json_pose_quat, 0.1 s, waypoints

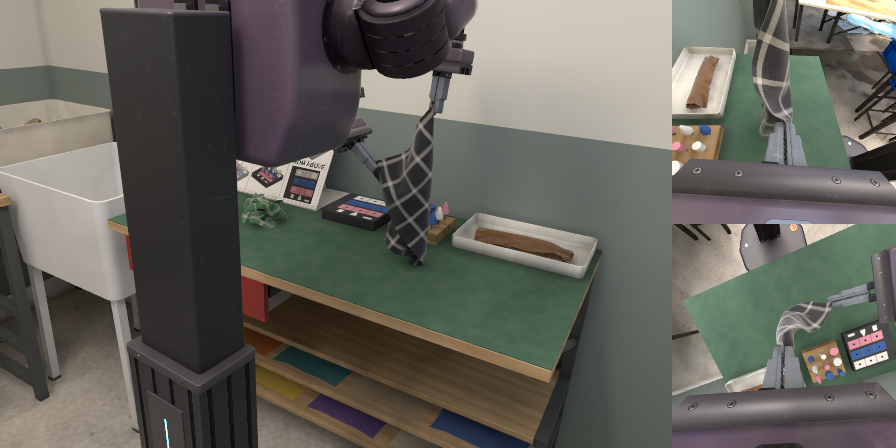R 526 -63 1198, -15 3 -99, 22 97 -1, 2. L 488 62 1054, -3 -78 -63, -100 4 0, 2. Base. Camera -546 -568 1404, 76 53 -38, 58 -81 2
{"right": {"position": [0.526, -0.063, 1.198], "rotation": [0.077, -0.113, -0.991, -0.006], "gripper": 0.002}, "left": {"position": [0.488, 0.062, 1.054], "rotation": [0.312, 0.626, -0.650, 0.297], "gripper": 0.002}, "base": [0.000, 0.000, 0.000]}

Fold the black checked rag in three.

{"right": {"position": [0.535, -0.074, 1.188], "rotation": [0.067, -0.258, -0.964, -0.015], "gripper": 0.000}, "left": {"position": [0.504, 0.086, 1.071], "rotation": [0.247, 0.654, -0.674, 0.238], "gripper": 0.000}, "base": [0.000, -0.001, 0.000]}
